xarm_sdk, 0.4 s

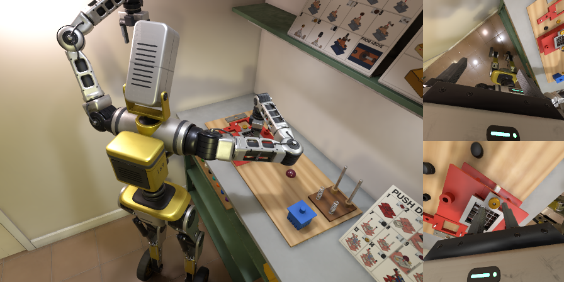R 412 -329 151, 0 0 -100, -100 -2 0, 36. L 343 212 567, 0 0 -100, 0 -100 0, 110. Base. Camera -580 -469 987, 70 27 -66, 36 -93 0
right.set_servo_cartesian([412.3, -329.5, 151.4, 179.9, 0.1, -89.0])
right.set_gripper_position(280)
left.set_servo_cartesian([342.7, 211.7, 567.0, 180.0, 0.1, 0.1])
left.set_gripper_position(850)
base.move(0.0, 0.0, 0.0)

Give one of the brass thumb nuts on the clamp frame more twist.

right.set_servo_cartesian([423.5, -318.1, 154.9, 179.9, 0.1, -55.9])
left.set_servo_cartesian([342.9, 211.5, 566.9, 180.0, 0.1, 0.1])
base.move(0.0, -0.1, 0.0)
